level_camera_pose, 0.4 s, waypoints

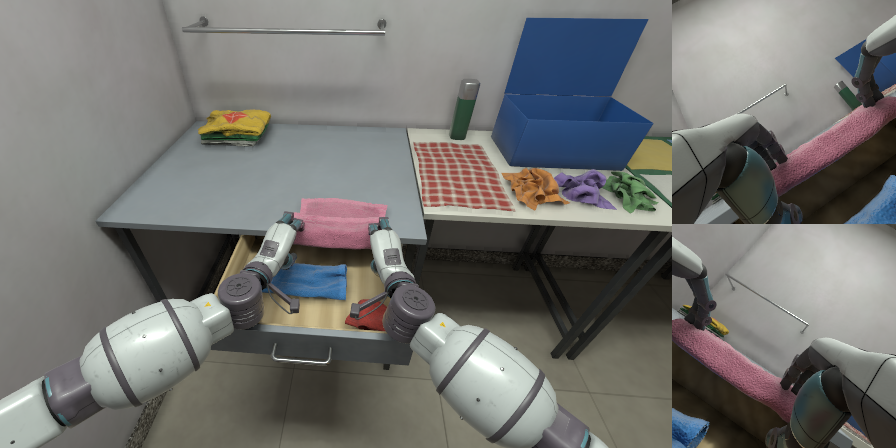R 104 590 607, -3 66 75, -4 -75 66, 57, tips 21 20 153, 30 97 154, 6 98 155. L -109 589 626, 16 66 73, -16 75 -64, 57, tips 21 -20 153, 30 -97 155, 6 -97 155. Base. Head 5 40. Camera 1362, 0 64 77, 100 0 0
R526648402497566575496425566057t500500500i500500500m500500500 L473647406516566573484575436057t500500500i500500500m500500500 B500500500 E500500

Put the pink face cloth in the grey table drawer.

R526647403497563577496423563045t500506500i500493500m500493500 L473647407517563575485577439045t500494500i500507500m500507500
